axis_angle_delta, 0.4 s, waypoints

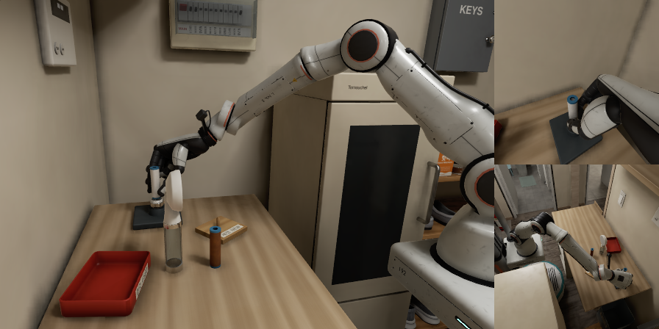R 697 -446 91, 40 40 -82, 75 -66 5, 7, tips 23 46 176, 23 83 178, 9 65 89, -15 61 79, -31 60 72. Base. Camera 653 449 419, -22 -93 -28, -97 23 3

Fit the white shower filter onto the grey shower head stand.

position: 0.0 0.0 -1.0; rotation: -0.36 0.93 -0.11 0.1; gripper: 0.0; thumb: 0.3 2.3 -0.7; index: 0.3 -2.2 -0.8; middle: 0.0 0.0 0.0; ring: 0.0 0.0 0.0; little: 0.1 0.0 0.0
base: 0.0 0.0 0.0
